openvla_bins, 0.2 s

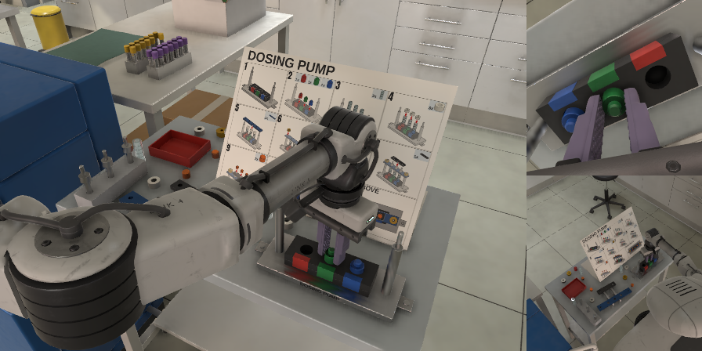R 113 125 691, 1 80 60, -72 -41 56, 21. Base. Camera 579, -1 -79 -61

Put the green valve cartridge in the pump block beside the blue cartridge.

128 130 130 128 128 128 29 128 128 128
